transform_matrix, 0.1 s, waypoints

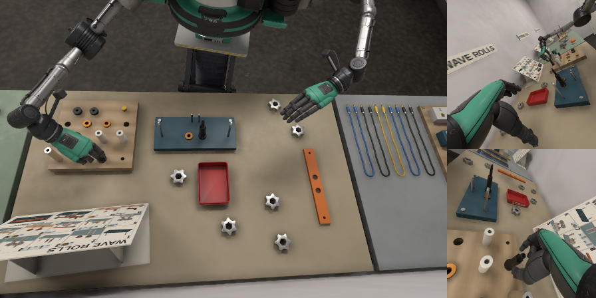R 529 -314 104, -13 5 -99, 34 94 0, 23, tips 15 20 124, 15 73 126, 6 43 74, -10 41 66, -22 39 60. L 330 312 214, 32 -39 -87, -55 67 -50, 96, tips 15 12 123, 21 -106 124, 4 -106 125, -13 -107 122, -28 -104 102. Base. Camera 817 74 924, -41 3 -91, -13 99 9
right matrix: -0.931 0.341 -0.130 0.529 0.338 0.940 0.046 -0.314 0.138 -0.001 -0.990 0.104; gripper: 0.023; thumb: 0.015 0.020 0.124; index: 0.015 0.073 0.126; middle: 0.006 0.043 0.074; ring: -0.010 0.041 0.066; little: -0.022 0.039 0.060
left matrix: -0.772 -0.550 0.319 0.330 -0.636 0.669 -0.386 0.312 -0.001 -0.500 -0.866 0.214; gripper: 0.096; thumb: 0.015 0.012 0.123; index: 0.021 -0.106 0.124; middle: 0.004 -0.106 0.125; ring: -0.013 -0.107 0.122; little: -0.028 -0.104 0.102
base: 0.000 0.000 0.000

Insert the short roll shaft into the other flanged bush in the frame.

right matrix: -0.931 0.342 -0.127 0.529 0.339 0.940 0.045 -0.315 0.135 -0.001 -0.991 0.099; middle: 0.006 0.044 0.073; ring: -0.010 0.041 0.065; little: -0.021 0.039 0.060
left matrix: -0.766 -0.559 0.319 0.330 -0.643 0.665 -0.380 0.312 0.000 -0.496 -0.868 0.215
base: 0.000 0.000 -0.001
